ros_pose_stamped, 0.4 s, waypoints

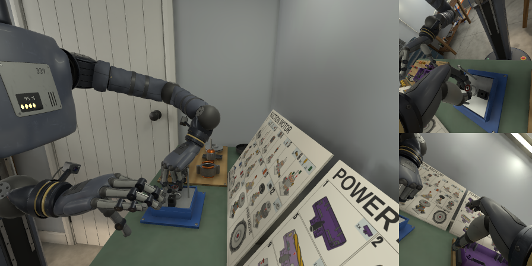R 414 -124 126, 76 11 -64, 65 -3 76, 96, tips 15 -12 123, 21 106 124, 4 106 125, -13 107 122, -28 104 102. L 427 77 63, -1 -1 -100, 72 70 -1, 14, tips 15 -32 124, 24 -62 126, 6 -61 125, -10 -42 56, -22 -42 51. Base. Camera 561 -421 372, -12 95 -28, 99 12 -1
right_pose: {position: {x: 0.4135, y: -0.1241, z: 0.1261}, orientation: {x: 0.634, y: 0.647, z: 0.337, w: 0.257}}
right_gripper: {position: 0.0960}
right_thumb: {thumb_x: 0.0150, thumb_y: -0.0121, thumb_z: 0.1231}
right_index: {index_x: 0.0211, index_y: 0.1057, index_z: 0.1242}
right_middle: {middle_x: 0.0040, middle_y: 0.1064, middle_z: 0.1253}
right_ring: {ring_x: -0.0125, ring_y: 0.1067, ring_z: 0.1216}
right_little: {little_x: -0.0282, little_y: 0.1044, little_z: 0.1022}
left_pose: {position: {x: 0.4269, y: 0.0774, z: 0.0630}, orientation: {x: -0.390, y: -0.921, z: 0.006, w: 0.006}}
left_gripper: {position: 0.0143}
left_thumb: {thumb_x: 0.0150, thumb_y: -0.0324, thumb_z: 0.1242}
left_index: {index_x: 0.0243, index_y: -0.0624, index_z: 0.1257}
left_middle: {middle_x: 0.0065, middle_y: -0.0611, middle_z: 0.1248}
left_ring: {ring_x: -0.0098, ring_y: -0.0425, ring_z: 0.0559}
left_little: {little_x: -0.0218, little_y: -0.0417, little_z: 0.0506}
base: {forward: 0.0000, left: 0.0000, turn_left: 0.000}

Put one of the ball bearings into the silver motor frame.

right_pose: {position: {x: 0.4136, y: -0.1243, z: 0.1260}, orientation: {x: 0.634, y: 0.647, z: 0.336, w: 0.257}}
right_thumb: {thumb_x: 0.0149, thumb_y: -0.0120, thumb_z: 0.1231}
right_index: {index_x: 0.0211, index_y: 0.1056, index_z: 0.1243}
right_middle: {middle_x: 0.0039, middle_y: 0.1063, middle_z: 0.1253}
right_ring: {ring_x: -0.0126, ring_y: 0.1067, ring_z: 0.1216}
right_little: {little_x: -0.0282, little_y: 0.1043, little_z: 0.1022}
left_pose: {position: {x: 0.4281, y: 0.0775, z: 0.0506}, orientation: {x: -0.390, y: -0.921, z: 0.006, w: 0.015}}
left_gripper: {position: 0.0000}
left_thumb: {thumb_x: 0.0159, thumb_y: -0.0404, thumb_z: 0.1220}
left_index: {index_x: 0.0227, index_y: -0.0568, index_z: 0.1243}
left_middle: {middle_x: 0.0063, middle_y: -0.0578, middle_z: 0.1237}
left_ring: {ring_x: -0.0099, ring_y: -0.0426, ring_z: 0.0557}
left_little: {little_x: -0.0214, little_y: -0.0415, little_z: 0.0507}
base: {forward: -0.0001, left: 0.0000, turn_left: 0.000}
